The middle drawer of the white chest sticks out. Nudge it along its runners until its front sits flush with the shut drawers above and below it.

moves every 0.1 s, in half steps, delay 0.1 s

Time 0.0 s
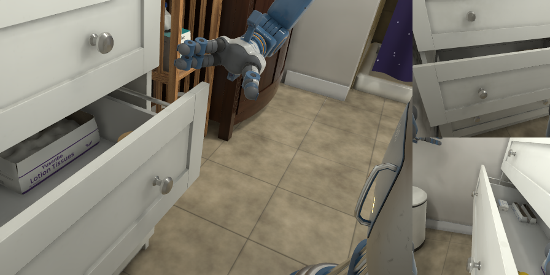C534 R512565401449507414415482549114t500428616i515570617m485570617e582496445 L492560239427507568568497573115t500572616i515429617m485429617e554484217

hold
R502502486504500497500
R505506463507500495500
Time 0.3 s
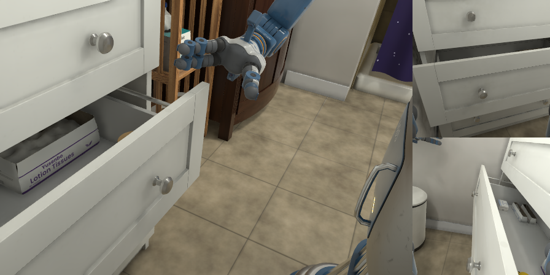C534 R512565401449507414415482549114t500428616i515570617m485570617e582496445 L492560239427507568568497573115t500572616i515429617m485429617e554484217

R507510440513500490500
R507514422518502485500
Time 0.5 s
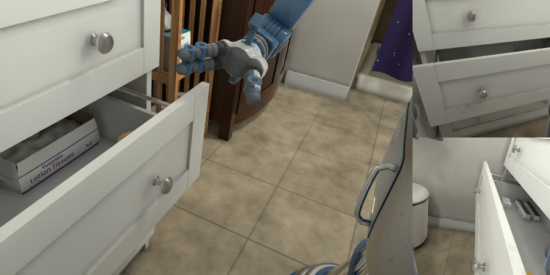C534 R513566396449512415414482549114t500428616i515570617m485570617e581495445 L492560239427507568568497573115t500572616i515429617m485429617e554484217

R505518406522502483500
R501524399525502480500
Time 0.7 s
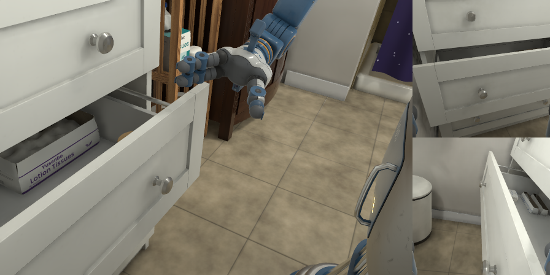C534 R513568387449521416414484548114t500428616i515570617m485570617e580491445 L492560239427507568568497573115t500572616i515429617m485429617e554484217

R497528399529500478500
R492530404531500477500
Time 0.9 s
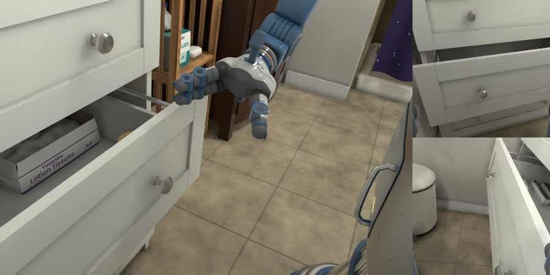C534 R513571376451533419413486547114t500428616i515570617m485570617e577489443 L492560239427507568568497573115t500572616i515429617m485429617e554484217

R487532411531502477500e454500464
R482534420531502477500e459512468
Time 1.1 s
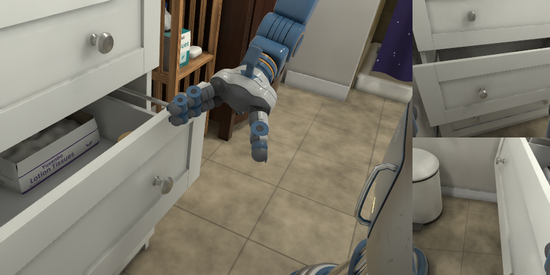C534 R512574365454546424412488546114t500428616i515570617m485570617e573488440 L492560239427507568568497573115t500572616i515429617m485429617e554484217

R476534431533500475500e461528469
R471532442533502475500e467542468
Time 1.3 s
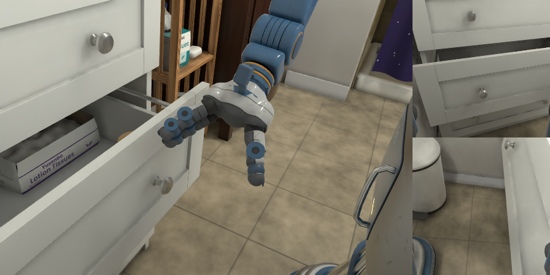C534 R510578356459558430411491545114t500428616i515570617m485570617e568489436 L492560239427507568568497573115t500572616i515429617m485429617e554484217

R466532450531504477500e457532456
R464528459531502477500e442506434
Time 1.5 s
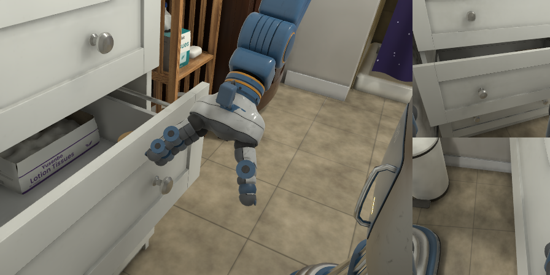C534 R506581350464570438411494545114t500428616i515570617m485570617e564494432 L492561239427507568568497573115t500572616i515429617m485429617e554484217

R463526467531502477500e441490426
R466520473527500480500e449494429
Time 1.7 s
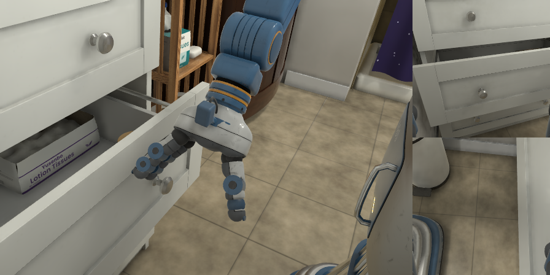C534 R502584346470579447411496545114t500428616i515570617m485570617e558495425 L492560239427507568568497573115t500572616i515429617m485429617e554484217

R471514480522500483500e463494441
R476506487518502487500e473498453
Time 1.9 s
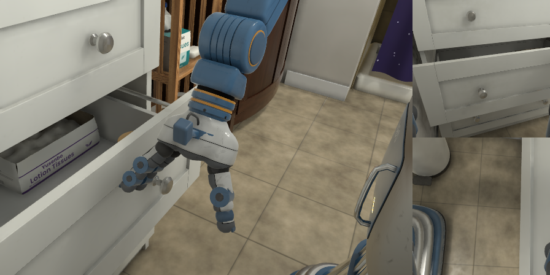C534 R500586344475585453410498544114t500428616i515570617m485570617e552494418 L492561239427507568568497573115t500572616i515429617m485429617e554484217

R487504492511502492500e483500470
R495500497
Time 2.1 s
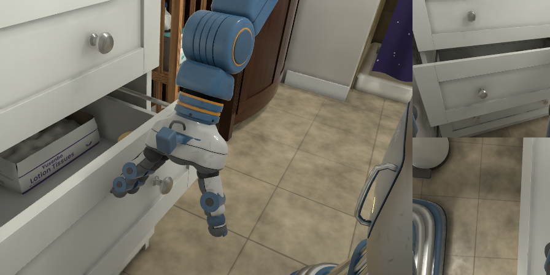C534 R497587342480589460411500545114t500428616i515570617m485570617e549494412 L492561239427507568568497573115t500572616i515429617m485429617e554484217

hold
hold
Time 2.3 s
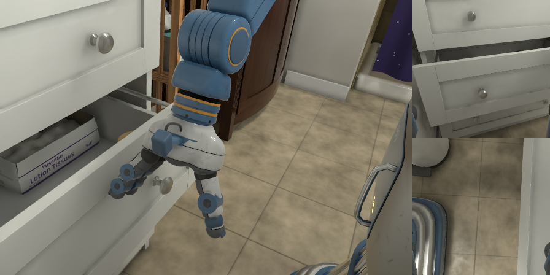C534 R496587342481590460411501545114t500428616i515570617m485570617e548494411 L492560239427507568568497573115t500572616i515429617m485429617e554484217

R498500500
R491502505502500502500
R481502509505502505500
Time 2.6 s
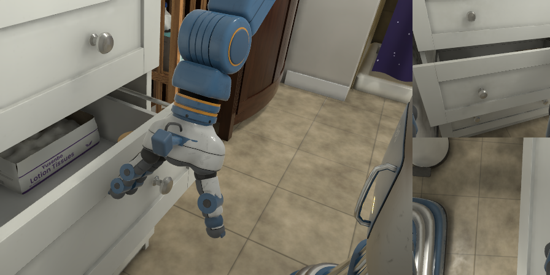C534 R496587342480590460411500545114t500428616i515570617m485570617e548494411 L492560239427507568568497573115t500572616i515429617m485429617e554484217

R473504512505504505500
R468504515503504508500
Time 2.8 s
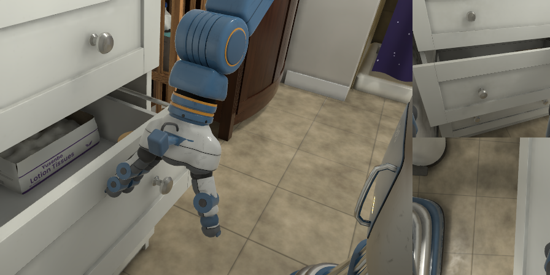C534 R494587342479590462411498546114t500428616i515570617m485570617e548494410 L492560239427507568568497573115t500572616i515429617m485429617e554484217

R466504515503504508500
R458504518505504509500
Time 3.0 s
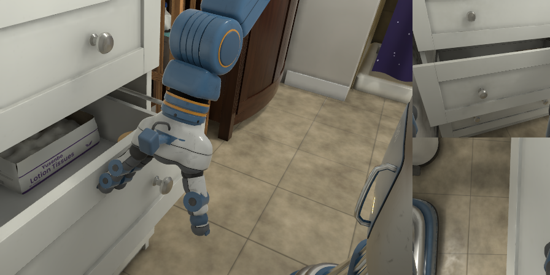C534 R491588344476590463412496547114t500428616i515569618m485569618e548494409 L492560239427507568568497573115t500572616i515429617m485429617e554484217

R447508524507506509500i500506497m500507497
R441510527507506509500i501509496m501510496
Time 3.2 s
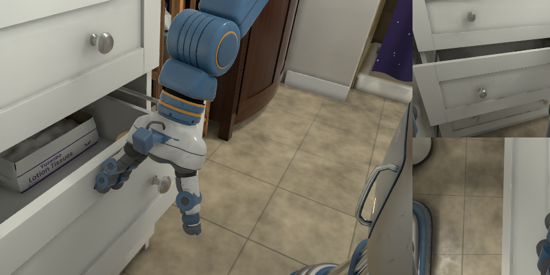C534 R488588345473590466413492548112t500428616i515563620m484563620e547494408 L492560239427507568568497573115t500572616i515429617m485429617e554484217

R441510527506504511500i501511495m501512495
R443508526506504511500i500512495m501513494
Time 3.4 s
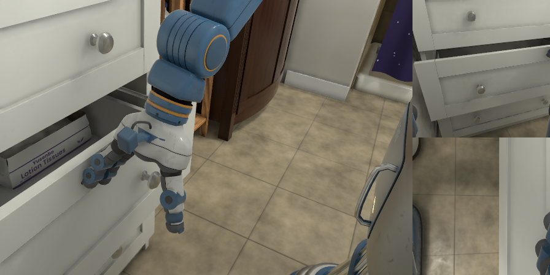C534 R482589347469590469414488550112t500428616i515563620m484563620e546495406 L492560239427507568568497573115t500572616i515429617m485429617e554484217

R445506526508506511500i501513495m501514494
R445506526508506511500i501513494m501514493
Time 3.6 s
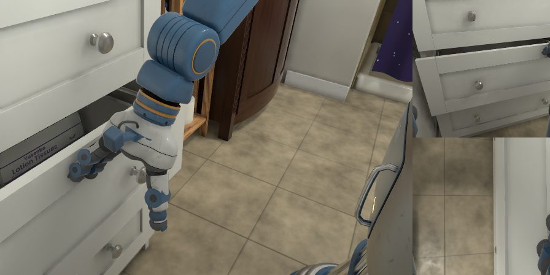C534 R477590350465589471416483551114t500428616i515565619m484564620e546497404 L492560239427507568568497573115t500572616i515429617m485429617e554484217

R449504526505506509500i501513494m501514493
R453502525505504509500i500513493m501514492
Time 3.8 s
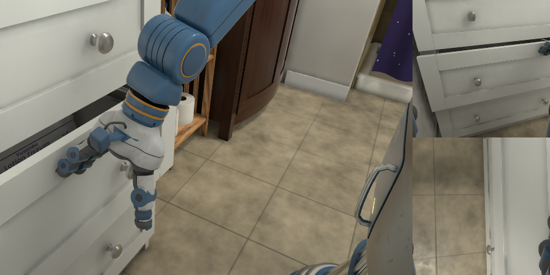C534 R472591352462589474417479552114t500428616i515567619m485566620e545499402 L492560239427507568568497573115t500572616i515429617m485429617e554484217

R459498522505504509500i500512493m500514491
R464496519505504509500i500512493m500514491
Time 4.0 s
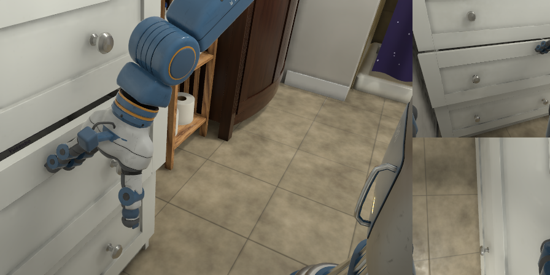C534 R468592353459588476418477553114t500428616i516569618m485568619e545501400 L492560239427507568568497573115t500572616i515429617m485429617e554484217

R470496517m500514491
R478498513503502506500m500513491
